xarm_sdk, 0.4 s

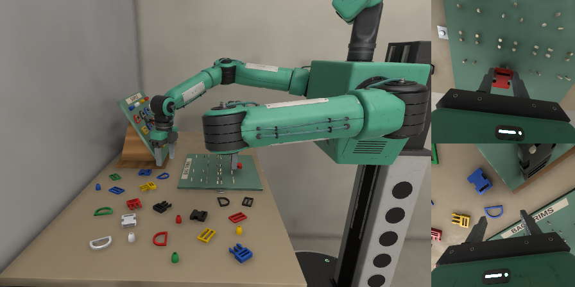R 685 -78 63, 0 0 -100, -44 -90 0, 71. L 421 -83 49, 0 1 -100, 0 -100 -1, 37. Base. Camera 493 850 453, 0 -95 -33, -100 -1 2
right.set_servo_cartesian([685.1, -78.1, 63.4, 179.9, 0.2, -26.0])
right.set_gripper_position(549)
left.set_servo_cartesian([421.3, -82.7, 48.9, -179.6, -0.1, 0.1])
left.set_gripper_position(289)
base.move(0.0, 0.0, 0.0)

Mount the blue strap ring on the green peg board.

right.set_servo_cartesian([697.5, -53.6, 40.3, 180.3, 0.0, -27.1])
left.set_servo_cartesian([421.2, -82.4, 49.4, -179.6, -0.1, 0.1])
left.set_gripper_position(3)
base.move(0.0, -0.1, 0.0)
